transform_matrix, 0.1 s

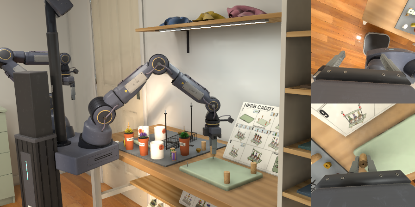R 398 -591 61, 0 -1 -100, -68 -73 1, 23. L 222 269 288, 0 0 -100, 0 -100 0, 110. Base. Camera -984 -1361 564, 77 62 -17, 62 -78 -4
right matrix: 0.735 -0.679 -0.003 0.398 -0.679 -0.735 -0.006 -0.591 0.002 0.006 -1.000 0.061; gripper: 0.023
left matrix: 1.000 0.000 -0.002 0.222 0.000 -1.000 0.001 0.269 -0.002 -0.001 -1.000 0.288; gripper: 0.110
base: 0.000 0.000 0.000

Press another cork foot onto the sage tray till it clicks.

right matrix: 0.735 -0.678 -0.003 0.398 -0.678 -0.735 -0.004 -0.591 0.001 0.005 -1.000 0.058; gripper: 0.000
left matrix: 1.000 0.000 -0.002 0.222 0.000 -1.000 0.000 0.269 -0.002 0.000 -1.000 0.288
